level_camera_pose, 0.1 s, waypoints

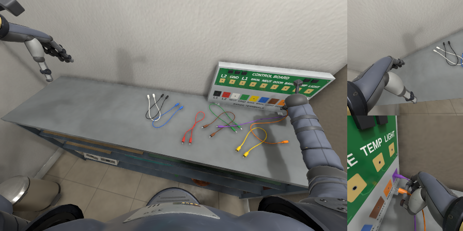R 659 519 450, 12 84 53, 97 1 -24, 1, tips 17 35 106, 18 57 109, 7 45 63, -10 43 56, -22 42 51. L -382 208 369, 0 100 0, 3 0 -100, 96, tips 15 12 123, 21 -106 124, 4 -106 125, -13 -107 122, -28 -104 102. Base. Head -2 52. Camera 595, 0 79 62, 100 0 0
R665630362512584553597501476001t500500500i500500500m500500500r500500500l500500500 L405552342500600500503500400096t500500500i500500500m500500500r500500500l500500500 B500500500 E500500

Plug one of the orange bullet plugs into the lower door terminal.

R665631363513584553597501475001t504523484i506476481m500501499r500501499l500501499
